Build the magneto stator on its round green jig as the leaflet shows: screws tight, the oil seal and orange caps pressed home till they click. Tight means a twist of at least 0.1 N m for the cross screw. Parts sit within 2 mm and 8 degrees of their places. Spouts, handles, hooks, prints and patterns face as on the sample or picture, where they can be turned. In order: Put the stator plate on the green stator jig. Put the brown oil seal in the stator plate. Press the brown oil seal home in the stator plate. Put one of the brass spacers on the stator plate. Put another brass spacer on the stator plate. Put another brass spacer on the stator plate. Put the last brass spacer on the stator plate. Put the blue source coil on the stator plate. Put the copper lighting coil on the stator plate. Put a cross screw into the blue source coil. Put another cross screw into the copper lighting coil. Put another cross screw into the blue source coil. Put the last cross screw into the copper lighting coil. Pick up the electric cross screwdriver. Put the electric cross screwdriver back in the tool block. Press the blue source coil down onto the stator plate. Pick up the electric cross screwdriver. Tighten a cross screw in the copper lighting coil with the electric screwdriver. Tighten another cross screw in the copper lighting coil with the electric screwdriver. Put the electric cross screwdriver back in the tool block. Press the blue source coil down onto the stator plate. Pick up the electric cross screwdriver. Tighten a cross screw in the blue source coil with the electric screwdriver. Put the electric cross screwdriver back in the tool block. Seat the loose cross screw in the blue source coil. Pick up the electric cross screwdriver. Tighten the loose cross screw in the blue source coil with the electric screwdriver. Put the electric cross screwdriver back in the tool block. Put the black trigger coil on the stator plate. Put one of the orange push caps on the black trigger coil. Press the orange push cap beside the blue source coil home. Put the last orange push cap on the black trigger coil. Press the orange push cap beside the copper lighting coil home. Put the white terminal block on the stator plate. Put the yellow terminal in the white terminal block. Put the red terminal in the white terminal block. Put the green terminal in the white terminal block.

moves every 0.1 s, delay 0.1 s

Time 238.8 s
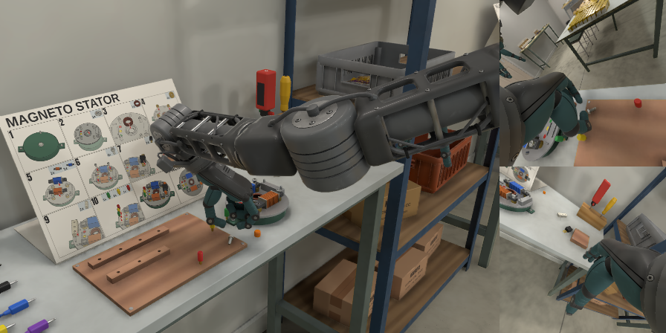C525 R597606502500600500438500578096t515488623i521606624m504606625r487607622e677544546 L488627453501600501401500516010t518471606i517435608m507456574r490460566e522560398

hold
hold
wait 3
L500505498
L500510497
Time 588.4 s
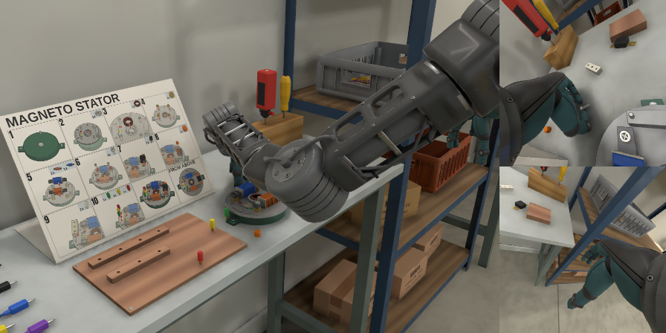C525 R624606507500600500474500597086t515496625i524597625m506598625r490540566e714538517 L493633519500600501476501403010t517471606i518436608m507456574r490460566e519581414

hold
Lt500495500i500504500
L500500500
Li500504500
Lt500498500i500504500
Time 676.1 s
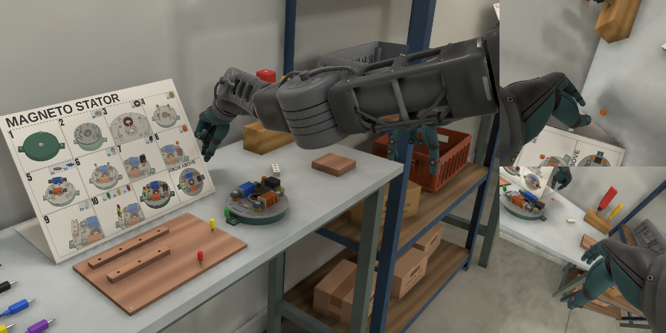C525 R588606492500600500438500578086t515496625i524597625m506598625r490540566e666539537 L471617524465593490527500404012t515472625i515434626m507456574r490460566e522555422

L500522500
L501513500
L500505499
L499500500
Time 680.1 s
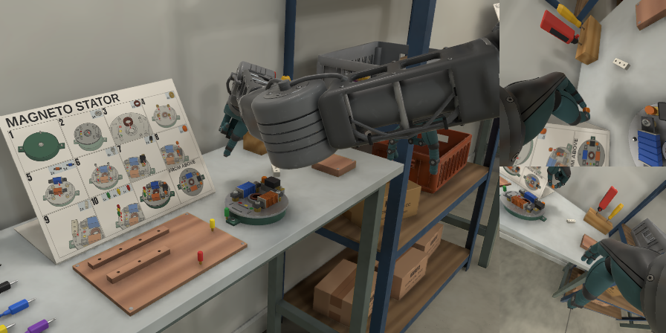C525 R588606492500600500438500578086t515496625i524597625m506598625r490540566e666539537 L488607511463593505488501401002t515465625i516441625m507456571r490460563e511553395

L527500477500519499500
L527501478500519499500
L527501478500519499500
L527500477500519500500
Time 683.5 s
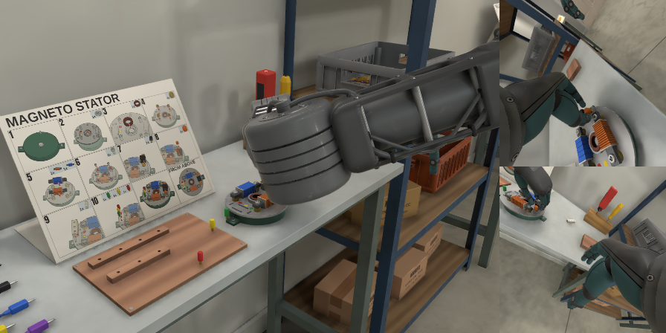C525 R588606492500600500438500578086t515496625i524597625m506598625r490540566e666539537 L515614490473593526431500427010t515471625i515436626m507456571r490460563e510552374

L502496507491500490500
L503498509489500488500r500500502
L504498508488500488500m500500501
L504499507488500488500
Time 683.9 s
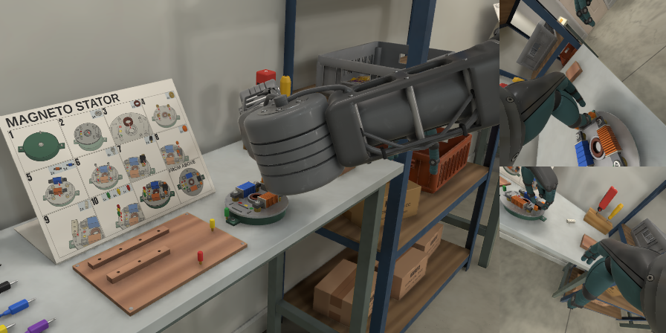C525 R588606492500600500438500578086t515496625i524597625m506598625r490540566e666539537 L517613492489599512431501427011t515471625i515435626m507456573r490460565e510553384

L503499508489500488500
L502502505493500492500
L501504502
L500507499499500500500
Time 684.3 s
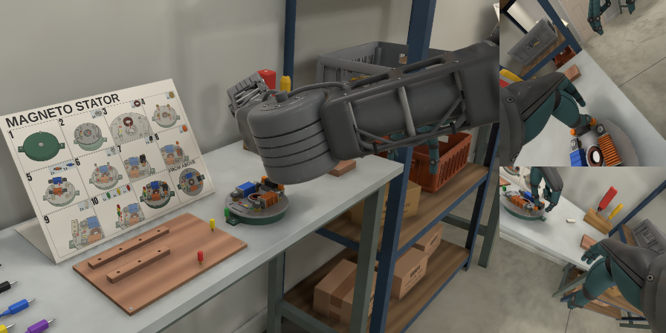C525 R588606492500600500438500578086t515496625i524597625m506598625r490540566e666539537 L518614494501600501431501427011t515471625i515435626m507456574r490460566e511554391

L500508499
L500510500
L501513499
L501514498t498500500
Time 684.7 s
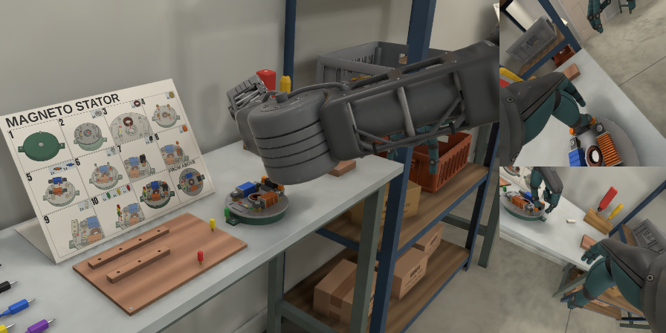C525 R587606492500600500438500578086t515496625i524597625m506598625r490540566e666538537 L518615494500600501431501427010t517471624i515435626m507456574r490460566e511555392

L502516497
Lt496501500
Lt495501500
Lt494502501
Lt494502501
Lt494502501
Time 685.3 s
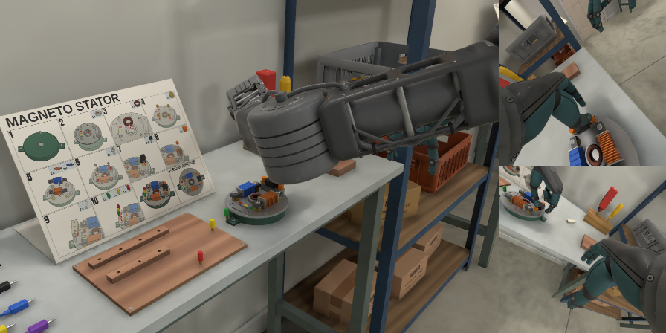C525 R587606492500600500438500578086t515496625i524597625m506598625r490540566e666539537 L517615494500600500432500427009t517470624i515435626m507456574r490460566e511555392

L503514498t493503501
L503509498t493503501e500500498
L503503498t493503501
L502496498t493503501
L500491499
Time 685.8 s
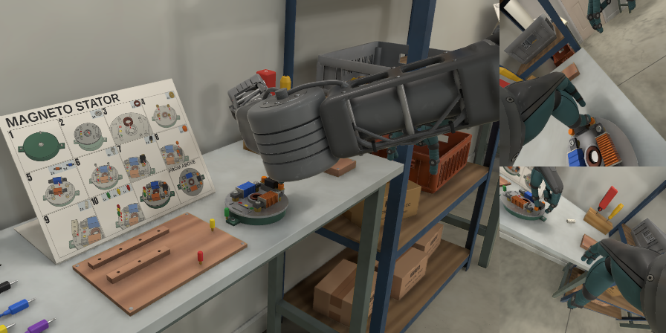C525 R588606492500600500438500578086t515496625i524597625m506598625r490540566e666539537 L518614494500600500431500427012t511472625i515435626m507456574r490460566e511554392

L499491500t501500500
Lt504498500
Lt505498500
hold
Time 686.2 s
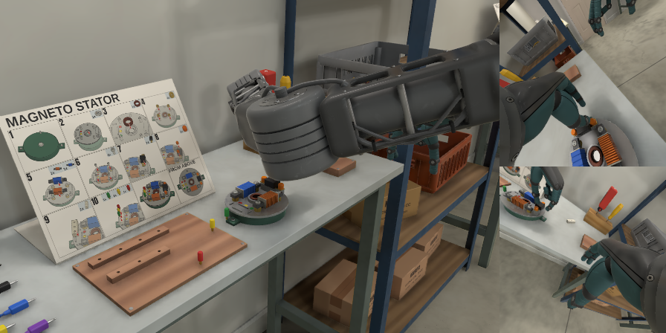C525 R588606492500600500438500578086t515496625i524597625m506598625r490540566e666539537 L518612494500600501431501427011t513472625i515435626m507456574r490460566e510553391

hold
Lt500504500i500494501m499501504
Lt500516502i501481502m499498520
Lt500530501i504469501m498478542
Lt501534498i506468498m497446545
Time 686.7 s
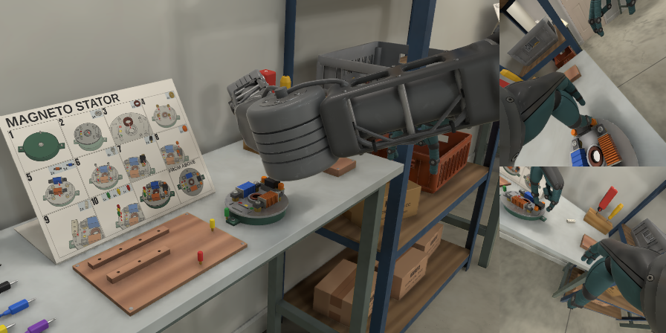C525 R588606492500600500438500578086t515496625i524597625m506598625r490540566e666539537 L518612494500600501431501427027t514481626i516422628m506456588r490460566e510553391

Lt501525496i506478496m500447528
Li505490497m502461508
Lm503482500
hold
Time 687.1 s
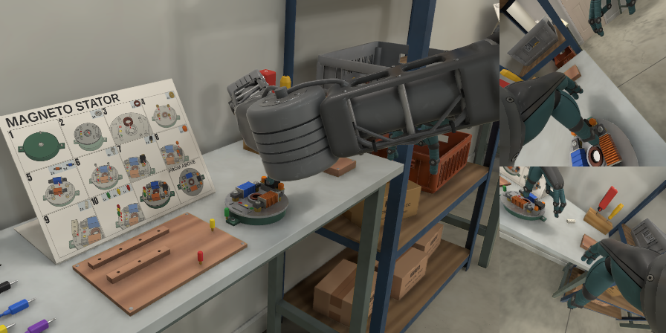C525 R588606492500600500438500578086t515496625i524597625m506598625r490540566e666539537 L518612494500600501431501427096t515511623i523397625m505399626r490460566e510553391

hold
hold
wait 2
L500491502500496500500t500486502i500507500m500509500
L500482505500491500500t500483502i500509500m500512500
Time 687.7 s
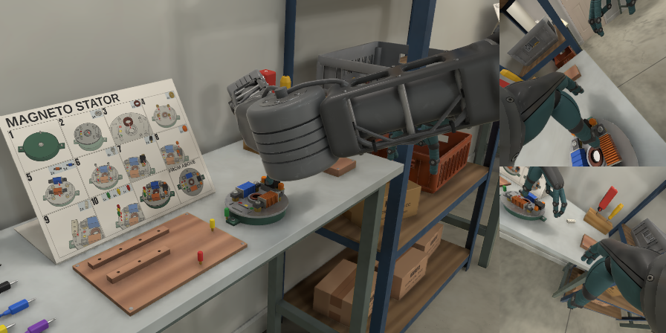C525 R588606492500600500438500578086t515496625i524597625m506598625r490540566e666539537 L518612494500600501432501427096t515512623i523398626m507394626r490460566e510552391

L499483508500486500500i500509500m500511500
L499491511500483500500t499491499i500508499m500511499
L499497511500482500500t499491500i500510500m500512500
L499498511500481500500t500489500i500510500m500512500
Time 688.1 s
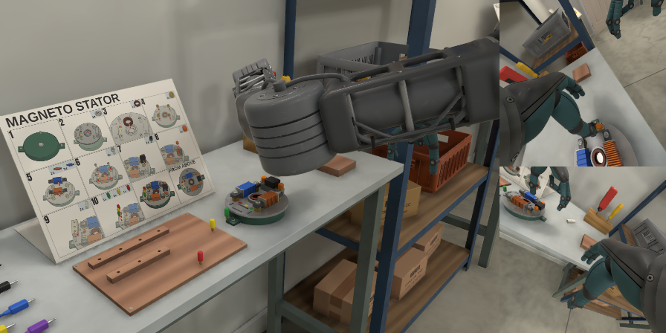C525 R588606492500600500438500578086t515496625i524597625m506598625r490540566e666539537 L518606498500600500449501414068t515493625i523411626m507410625r490460566e509550390

L499499510500481500500t500489500i500511500m500512500e498494500
L499500511501481500500t500491500i500511500m500512500
L499500511501481500500t500491500i500512500m500512500
L500500511500481500500t500498499i500503499m500502499
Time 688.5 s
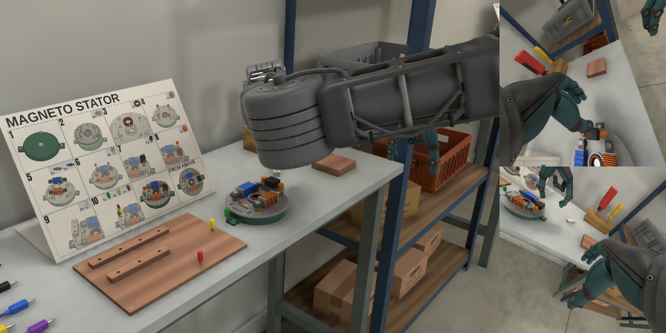C525 R588606492500600500438500578086t515496625i524597625m506598625r490540566e666539537 L517606502501600501475501403041t515481625i523425626m507425625r490460566e509549390

L499500511500481500500t502482496i500510498m499508498r500500498
L499500511500481500500t500496499i500503499m500503499r500500501
L500501511500482500500t501482495i499511498m500511497r500500499
L500501511500481500500t499505502i500499501m500500501r500500501
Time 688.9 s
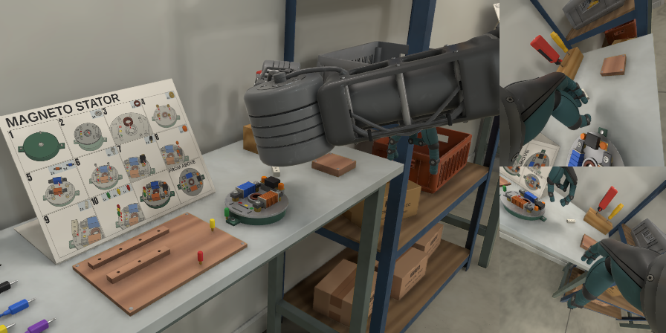C525 R588606492500600500438500578086t515496625i524597625m506598625r490540566e666539537 L517606507501600501502500400022t516470623i523433624m506433624r490460565e510549394

L499501511500481500500t501492499i500503500m500504500r500500499e502500511
L499500511500481500500t499509503i501495502m500496503r500500501
L498500511500481500500m500497501
L499500511500481500500
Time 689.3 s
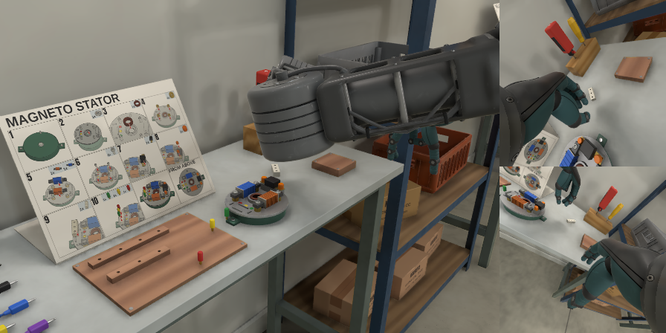C525 R588606492500600500438500578086t515496625i524597625m506598625r490540566e666539537 L517606512501600500529500404019t515468624i523434625m506434625r490460565e511550399

L500500510500481500500i500499500
L500500510500481500500
L499500511500482501500
L499500511500482501500
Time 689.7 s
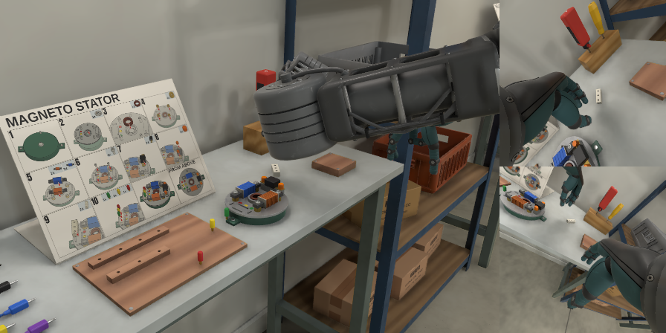C525 R588606492500600500438500578086t515496625i524597625m506598625r490540566e666539537 L516606516502600500555500416027t515474625i524432626m506432625r490460566e514552406

L499500511500481500500
L499501511500481500500e509500522
L499500511500481500500
L499499511500482501500
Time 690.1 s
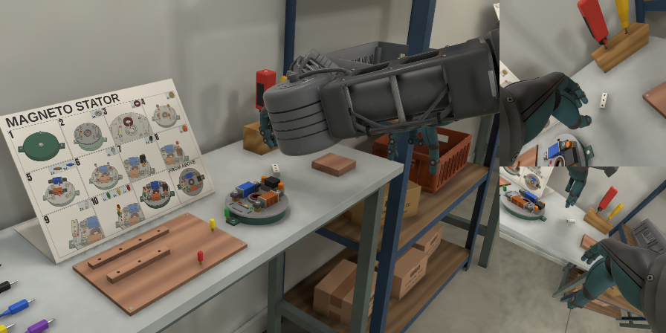C525 R588606492500600500438500578086t515496625i524597625m506598625r490540566e666539537 L516607521502600501576499435027t515474625i524432626m506432625r490460566e518553415

L500500511500482501500
L499500511500481500500
L499500512500481500500
L498499512500482500500
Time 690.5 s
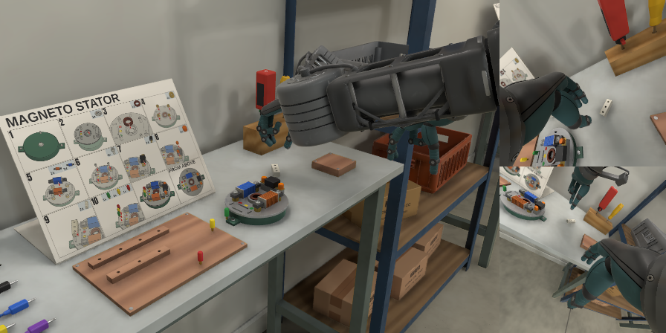C525 R588606492500600500438500578086t515496625i524597625m506598625r490540566e666539537 L516607525502600501591499458027t515474625i524432626m506432625r490460566e524554425

L499500511500482500500
L499502511499481501500
L499504511499481501500
L499506511500482500500
